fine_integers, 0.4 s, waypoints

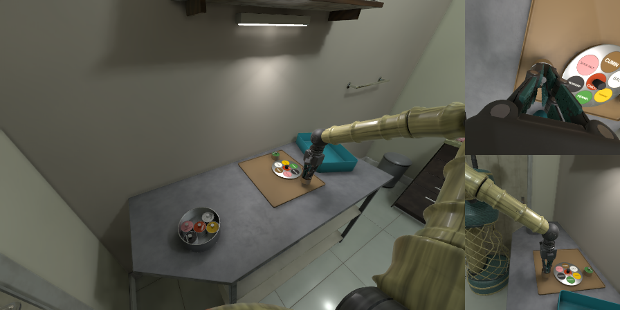R 635 -684 84, 1 0 -100, 99 10 1, 9. Base. Camera 133 -39 719, 76 -30 -58, -37 -93 0
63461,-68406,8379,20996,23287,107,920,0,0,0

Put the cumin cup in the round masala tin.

63360,-63457,15185,21006,23301,74,0,-3,1,-1
